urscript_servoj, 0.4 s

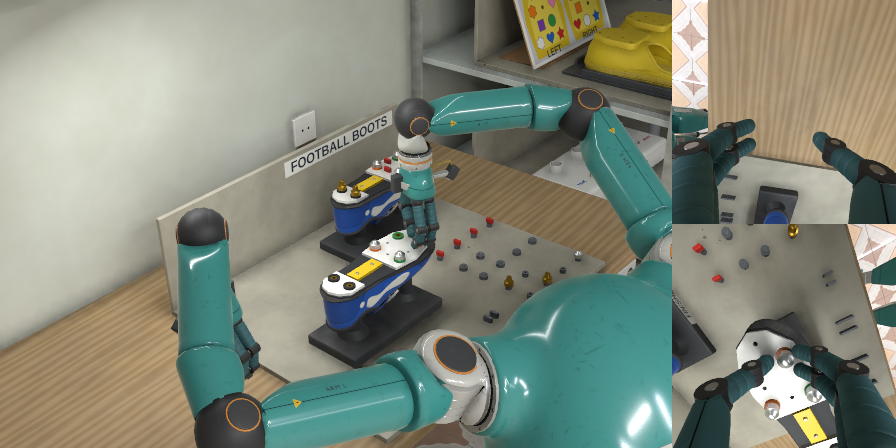R joints 149 45 -90 85 -60 91 79, 499 -4 172, 0 -1 -100, -99 15 0, 19, tips 0 -19 145, 12 17 146, -12 18 147. L joints 141 123 -83 114 -68 112 49, 349 457 177, 0 -1 -100, 91 41 0, 62, tips 0 40 145, 12 -39 146, -12 -39 147. Torso joints 333. Base. Camera -741 850 1076, 76 -42 -50, -51 -86 -5
servoj([2.5968, 0.7806, -1.5777, 1.4801, -1.0430, 1.5923, 1.3750]) # right
rq_move(216) # right
set_thumb([0.000, -0.019, 0.145]) # right
set_index([0.012, 0.017, 0.146]) # right
set_middle([-0.012, 0.018, 0.147]) # right
servoj([2.4667, 2.1382, -1.4485, 1.9850, -1.1830, 1.9540, 0.8553]) # left
rq_move(129) # left
set_thumb([0.000, 0.040, 0.145]) # left
set_index([0.012, -0.039, 0.146]) # left
set_middle([-0.012, -0.039, 0.147]) # left
set_torso([0.333])
set_base([0.000, 0.000, 0.0000])

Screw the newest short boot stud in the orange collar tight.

servoj([2.5156, 0.7673, -1.4472, 1.4734, -1.1197, 1.6708, 0.5576]) # right
rq_move(214) # right
set_index([0.012, 0.018, 0.147]) # right
servoj([2.4678, 2.1382, -1.4472, 1.9840, -1.1825, 1.9557, 0.8550]) # left
rq_move(128) # left
set_thumb([0.000, 0.041, 0.145]) # left
set_base([0.000, 0.000, 0.0002])
